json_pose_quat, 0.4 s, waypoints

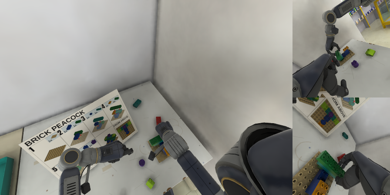R 335 -188 67, 8 -33 -94, 97 24 -1, 32, tips 14 22 124, 24 69 125, 6 69 125, -10 43 56, -22 42 50. L 280 40 77, 3 -34 -94, -9 94 -34, 29, tips 16 -16 107, 16 -77 107, 6 -44 74, -10 -40 66, -21 -39 59. Base. Head -15 50. Camera 106 -21 710, 61 -17 -77, -27 -96 0
{"right": {"position": [0.335, -0.188, 0.067], "rotation": [0.132, 0.607, 0.776, -0.107], "gripper": 0.032, "thumb": [0.014, 0.022, 0.124], "index": [0.024, 0.069, 0.125], "middle": [0.006, 0.069, 0.125], "ring": [-0.010, 0.043, 0.056], "little": [-0.022, 0.042, 0.050]}, "left": {"position": [0.280, 0.040, 0.077], "rotation": [0.009, -0.045, 0.984, -0.173], "gripper": 0.029, "thumb": [0.016, -0.016, 0.107], "index": [0.016, -0.077, 0.107], "middle": [0.006, -0.044, 0.074], "ring": [-0.010, -0.040, 0.066], "little": [-0.021, -0.039, 0.059]}, "base": [0.000, 0.000, 0.000], "head": [-0.270, 0.879]}

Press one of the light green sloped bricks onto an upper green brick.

{"right": {"position": [0.363, -0.167, 0.113], "rotation": [0.181, 0.614, 0.766, -0.061], "gripper": 0.067, "thumb": [0.015, 0.004, 0.124], "index": [0.024, 0.089, 0.126], "middle": [0.006, 0.089, 0.125], "ring": [-0.010, 0.041, 0.063], "little": [-0.021, 0.040, 0.057]}, "left": {"position": [0.279, 0.040, 0.077], "ring": [-0.010, -0.040, 0.065]}, "head": [-0.268, 0.879]}
